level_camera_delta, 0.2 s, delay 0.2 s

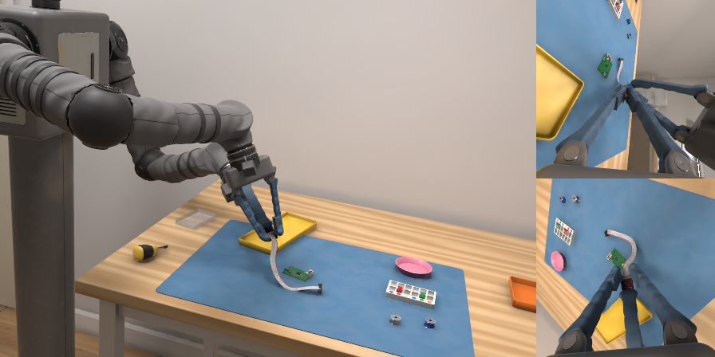R 53 453 1050, 43 89 -15, -87 37 -33, 16. L 40 460 1097, 48 39 -79, -16 -84 -51, 3. Camera 548, 3 30 95, 99 -10 0

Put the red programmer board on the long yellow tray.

R502491500499499504484 L500501500500500500497
